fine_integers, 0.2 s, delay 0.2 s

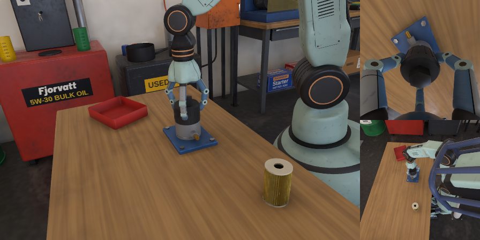R 278 -175 97, 0 -1 -100, -46 89 -1, 68, tips 0 -42 146, 37 21 146, -36 21 146. Base. Camera 575 506 427, -33 -83 -44, -91 41 -8
27820,-17493,9745,7515,-30479,99,6815,0,-4198,14585,3701,2091,14620,-3625,2067,14611,0,0,0

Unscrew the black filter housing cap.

27699,-17453,9847,7201,-30558,103,5577,0,-4318,14588,3805,2069,14624,-3629,2168,14616,-6,-3,1
